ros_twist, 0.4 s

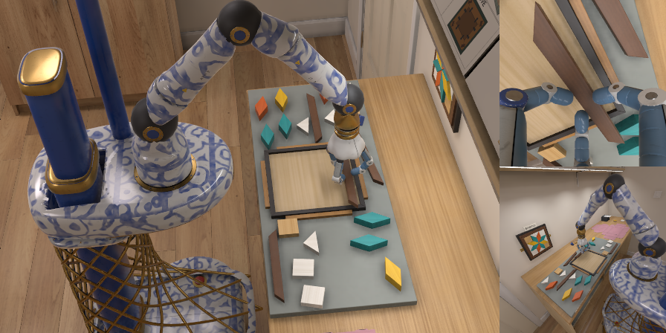R 515 -27 866, 0 0 -100, 49 -87 0, 25, tips 0 -21 132, 19 11 133, -17 8 131. Base. Camera 283 -1316 2230, 0 70 -71, 100 -6 -7

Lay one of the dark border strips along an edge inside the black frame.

twist: {linear: {x: 0.017, y: 0.082, z: -0.036}, angular: {x: 0.00, y: 0.00, z: 0.00}}
gripper: {position: 0.010}
thumb: {thumb_x: 0.000, thumb_y: 0.000, thumb_z: 0.000}
index: {index_x: 0.000, index_y: 0.000, index_z: 0.000}
middle: {middle_x: 0.000, middle_y: 0.000, middle_z: 0.000}
cmd_vel: {linear: {x: 0.000, y: 0.000}, angular: {z: 0.000}}
